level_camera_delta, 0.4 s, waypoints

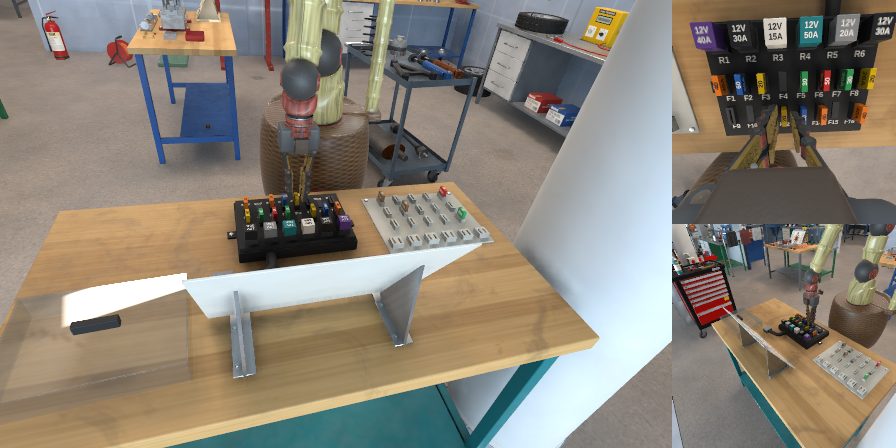R -54 524 797, 0 100 -1, -97 -1 -26, 20. Camera 606, 5 61 79, 100 -9 0

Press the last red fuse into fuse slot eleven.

R548473517500500500500
